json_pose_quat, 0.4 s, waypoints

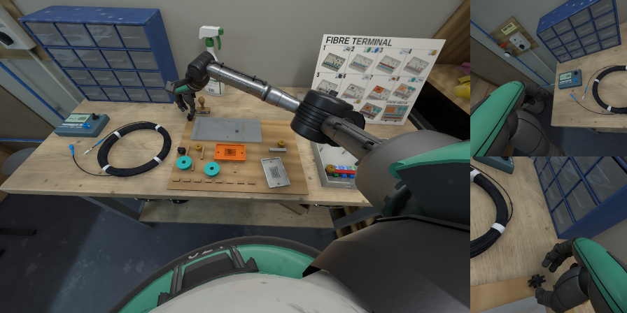R 631 -5 959, 0 1 -100, 84 54 1, 33, tips 15 23 124, 24 71 125, 7 71 125, -10 40 66, -21 39 59. L 361 378 1301, 0 -1 -100, -99 -16 0, 96, tips 15 12 123, 21 -106 124, 4 -106 125, -13 -107 122, -28 -104 102. Base. Head -18 52. Camera 95 -22 1365, 54 -19 -82, -30 -95 2
{"right": {"position": [0.631, -0.005, 0.959], "rotation": [0.001, -0.481, -0.877, -0.005], "gripper": 0.033, "thumb": [0.015, 0.023, 0.124], "index": [0.024, 0.071, 0.125], "middle": [0.007, 0.071, 0.125], "ring": [-0.010, 0.040, 0.066], "little": [-0.021, 0.039, 0.059]}, "left": {"position": [0.361, 0.378, 1.301], "rotation": [0.002, 0.763, -0.647, 0.003], "gripper": 0.096, "thumb": [0.015, 0.012, 0.123], "index": [0.021, -0.106, 0.124], "middle": [0.004, -0.106, 0.125], "ring": [-0.013, -0.107, 0.122], "little": [-0.028, -0.104, 0.102]}, "base": [0.000, 0.000, 0.000], "head": [-0.307, 0.906]}

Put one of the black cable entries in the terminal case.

{"right": {"position": [0.632, -0.005, 0.959], "rotation": [0.002, -0.274, -0.962, -0.003], "gripper": 0.034, "index": [0.024, 0.072, 0.125], "middle": [0.006, 0.071, 0.125], "ring": [-0.010, 0.040, 0.067], "little": [-0.022, 0.039, 0.059]}}
